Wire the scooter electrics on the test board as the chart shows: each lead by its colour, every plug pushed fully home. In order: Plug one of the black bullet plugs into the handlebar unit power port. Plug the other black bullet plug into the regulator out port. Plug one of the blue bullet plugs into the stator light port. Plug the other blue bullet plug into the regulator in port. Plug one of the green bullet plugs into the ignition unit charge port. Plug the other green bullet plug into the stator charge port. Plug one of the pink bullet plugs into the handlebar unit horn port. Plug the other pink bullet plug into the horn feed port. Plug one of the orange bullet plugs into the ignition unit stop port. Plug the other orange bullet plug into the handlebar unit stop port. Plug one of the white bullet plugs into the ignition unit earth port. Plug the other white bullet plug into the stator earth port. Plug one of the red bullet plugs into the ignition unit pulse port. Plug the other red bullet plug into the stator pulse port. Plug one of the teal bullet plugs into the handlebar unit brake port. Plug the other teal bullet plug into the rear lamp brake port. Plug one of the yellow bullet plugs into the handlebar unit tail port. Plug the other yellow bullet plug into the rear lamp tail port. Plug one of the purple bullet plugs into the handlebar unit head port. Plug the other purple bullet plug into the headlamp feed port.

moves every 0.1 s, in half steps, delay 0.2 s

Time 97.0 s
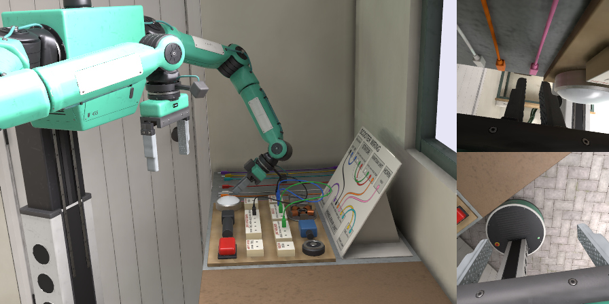C516 R466573508500600500458500409110e395532451 L492659689426567501499500400018e497548733

L482518501
hold
hold
hold
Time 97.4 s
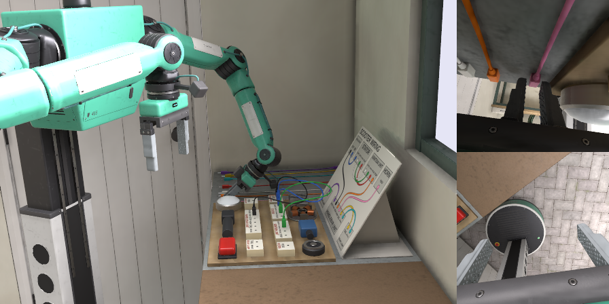C516 R466573508500600500458500409110e395532451 L486665689427569500500500400018e496550733

hold
L498500499
L498502499
L498504500
L498504500
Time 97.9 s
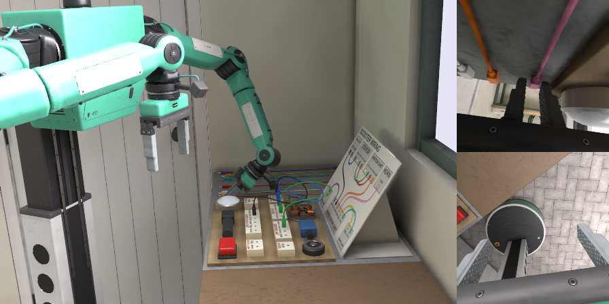C516 R466573508500600500458500409110e395532451 L486665689427569500500500400018e496551732

L498504499
L498498500
hold
hold
